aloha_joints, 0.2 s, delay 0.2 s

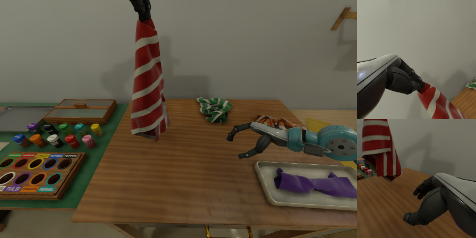R joints 28 74 -26 127 92 -36 25, 439 -191 950, -8 65 -76, 94 31 17, 49, tips 15 15 124, 21 79 126, 4 79 125. L joints 121 28 -61 110 55 -95 63, 527 71 1289, 52 -10 -85, -83 15 -53, 0, tips 12 -47 123, 21 -43 123, 5 -53 126. Torso joints 247. Base. Head 0 42. Camera 176 0 1308, 74 0 -67, 0 -100 0
[2.113, 0.497, -1.063, 1.922, 0.961, -1.656, 1.098, 0.00, 0.012, -0.047, 0.123, 0.021, -0.043, 0.123, 0.005, -0.053, 0.126, 0.496, 1.294, -0.454, 2.212, 1.612, -0.623, 0.439, 0.51, 0.015, 0.015, 0.124, 0.021, 0.079, 0.126, 0.004, 0.079, 0.125, 0.247, 0.000, 0.000, 0.000, 0.001, 0.734]

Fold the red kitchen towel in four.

[2.206, 0.391, -1.144, 1.859, 0.911, -1.801, 1.222, 0.00, 0.019, -0.073, 0.109, 0.018, -0.027, 0.114, 0.005, -0.041, 0.120, 0.381, 1.309, -0.453, 2.276, 1.342, -0.443, 0.822, 0.51, 0.015, 0.014, 0.124, 0.021, 0.079, 0.126, 0.004, 0.078, 0.125, 0.247, 0.000, 0.000, 0.000, 0.001, 0.735]
